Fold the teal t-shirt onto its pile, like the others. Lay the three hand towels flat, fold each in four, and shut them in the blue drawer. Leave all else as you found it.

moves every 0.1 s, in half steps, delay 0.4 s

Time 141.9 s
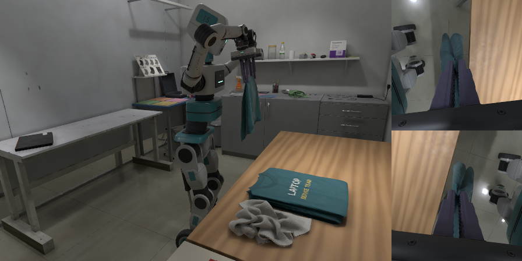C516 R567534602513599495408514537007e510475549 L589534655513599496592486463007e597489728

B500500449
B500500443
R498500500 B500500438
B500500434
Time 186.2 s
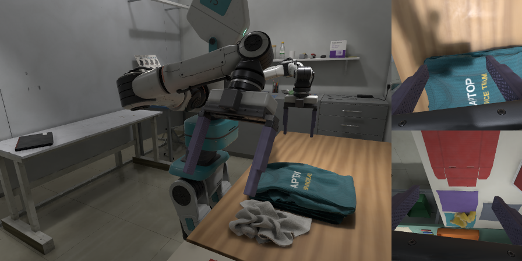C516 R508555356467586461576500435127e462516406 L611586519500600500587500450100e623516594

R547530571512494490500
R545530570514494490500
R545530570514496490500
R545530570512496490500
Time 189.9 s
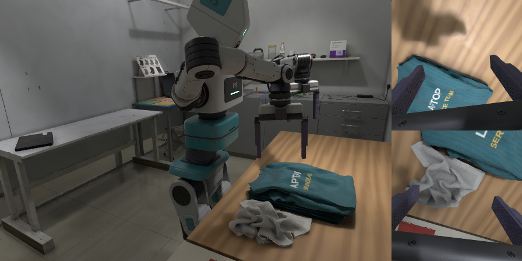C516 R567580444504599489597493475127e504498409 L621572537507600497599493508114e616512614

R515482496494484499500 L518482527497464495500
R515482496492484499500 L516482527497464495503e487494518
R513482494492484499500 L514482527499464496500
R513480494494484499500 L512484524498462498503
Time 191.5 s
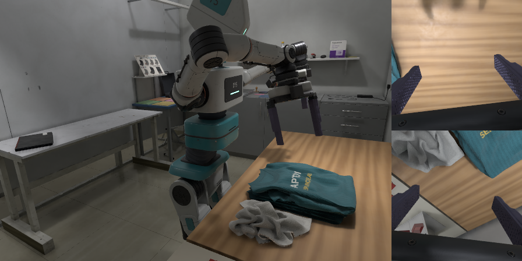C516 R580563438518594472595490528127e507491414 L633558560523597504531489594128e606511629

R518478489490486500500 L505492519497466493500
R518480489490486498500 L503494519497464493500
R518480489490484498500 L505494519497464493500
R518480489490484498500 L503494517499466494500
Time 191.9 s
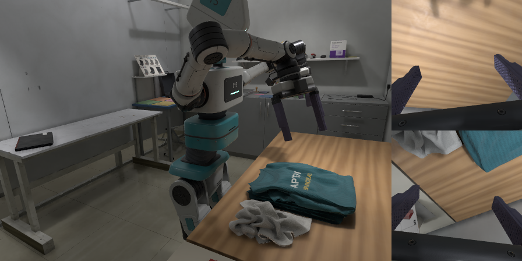C516 R584558436523592468591491540127e508489415 L635556564527596509504490599128e605511630

R520480491490484498500 L501494516499466494500
R520480489490484498500 L501496516497464493500
R520478489492484499500 L502496514497464493500
R520478489492484499500 L500496514497464493500e496488499
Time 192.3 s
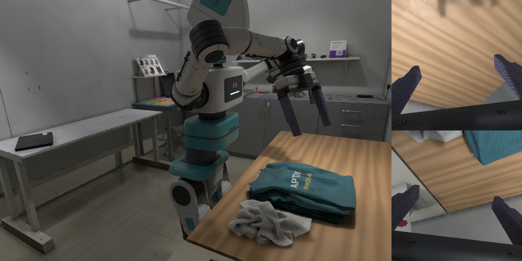C516 R588554434527590464587494550127e508489416 L636555568529595513480493598128e605511630

R520480489490484498500 L500498512497466491500e492480501
R518480489490486498500 L498498512497468491500e492480499
R511486494494492499500 L499500508499480496500e496488499
L500500502
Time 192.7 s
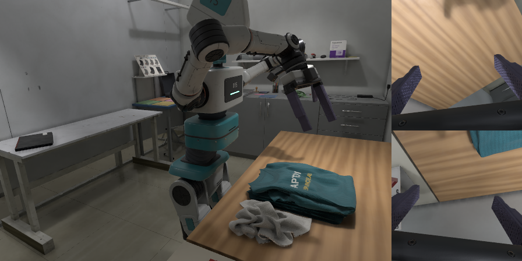C516 R592549432532587462580497560127e508488416 L636553571529594519454496589128e605510630

hold
hold
B499500500
B493500500
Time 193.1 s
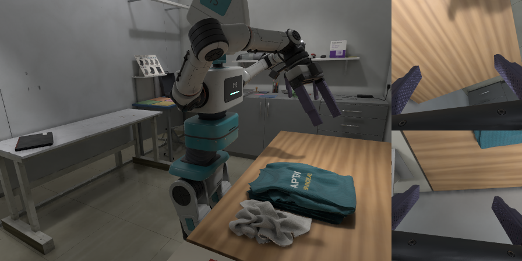C516 R596546430537584460573500568127e508488416 L636553574529593524435500576128e604507630

R500500500 B481500500
B468500500
B456500500
B447500500
B442500500
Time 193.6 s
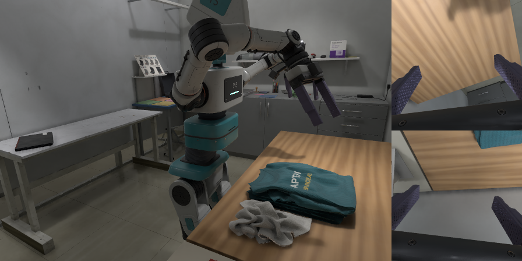C516 R594546431536584460573500568127e505488418 L634553574528593524435500576128e601506632

B439500500
B439500499
B442500499
B449500500
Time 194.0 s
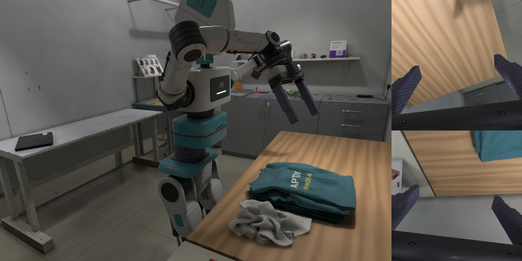C516 R579546439536584460573500568127e491488426 L619553583528593524435500576128e587506639

B458500500
B469500500
B482500500
hold
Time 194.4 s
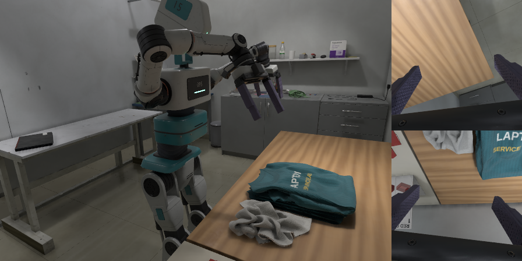C516 R556545452537584460573500568127e468488439 L596553596529593524435500576128e564506652

B500500496
B501500490
B500500483
B500500477
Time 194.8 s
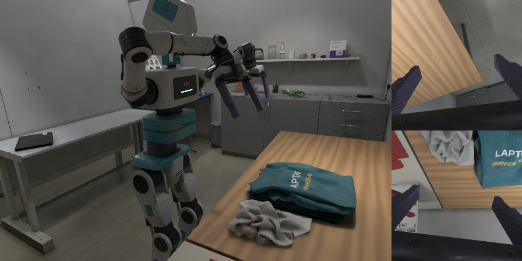C516 R543545460537584460573500568127e455488446 L583553603529593524435501576128e552506659

R498500498 L500500498 B499500471
B499500465
B499500459
B500500453
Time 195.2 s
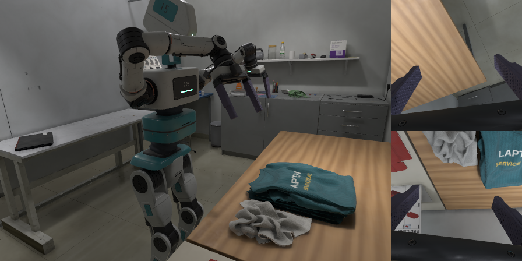C516 R540546457535584459575500566127e452488446 L585553599529593523437500578128e554506656

B500500448
L500500498 B500500443
R498500500 B500500439
B500500435
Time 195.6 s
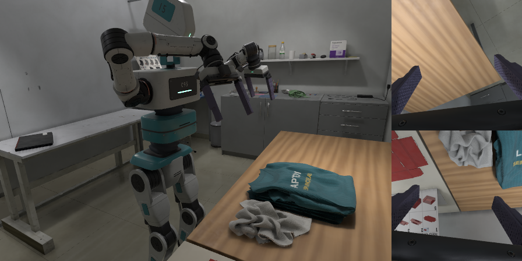C516 R528546448531584456582500558127e439488447 L587553586532593520446500584128e563506645

B500500431
B500500427
B500500424
B500500422
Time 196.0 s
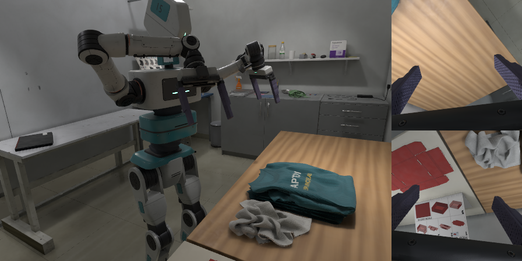C516 R507546437523584451590500543127e418488451 L589553562535593515461500592128e575506625

B500500420
B500500418
L498500498 B500500417
R498500500 B500500416
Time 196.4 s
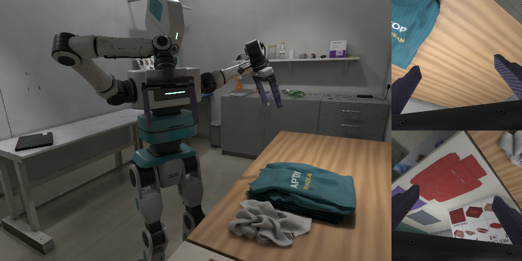C516 R477546429512584447598500522127e394488462 L584553533537593507482500598128e585506597

L500500500 B500500416
B500500416
B500500417
B500500419
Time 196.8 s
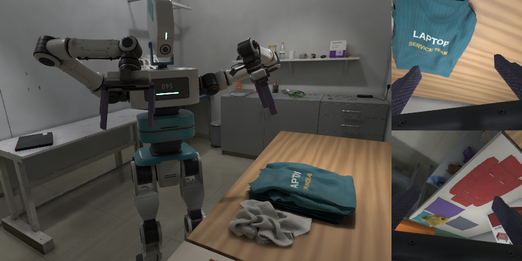C516 R442546428498584446600500497127e370488480 L572553501537593497507500600128e589506563

B500500421
B500500423
B500500425
B500500428
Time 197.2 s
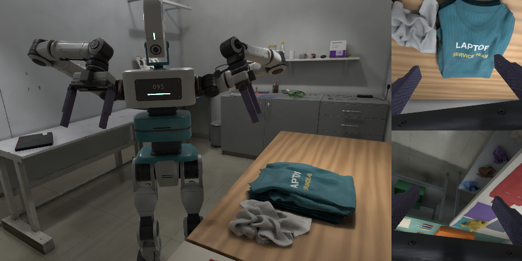C516 R407546435484584448596500471127e351488505 L552553473536593488533500595128e584506529

B500500432
R502500500 B500500436
B500500441
B500500445
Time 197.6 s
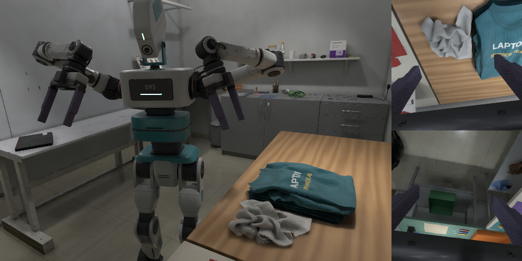C516 R374546453471584454585500447127e337488537 L524553451531593479556500583128e568506493

L502500500 B500500450
B500500455
R500500498 B500500461
B500500467
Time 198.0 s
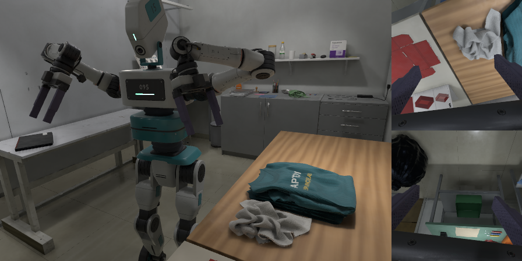C516 R356546468464584460575500433127e335488554 L503553441527593474570500572128e556506477

B500500473
L502500500 B500500479
B500500486
R502500498 L502500500 B500500492
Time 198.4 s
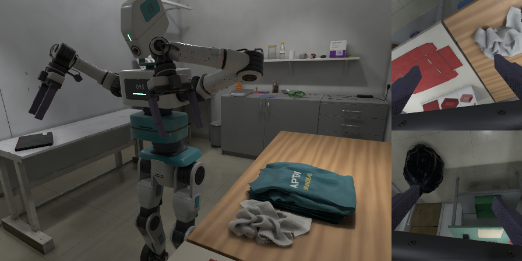C516 R343546483459584465564500424127e334488571 L485553435523593470579500561128e543506464

B501500497
B504500500
B510500502
B517500502
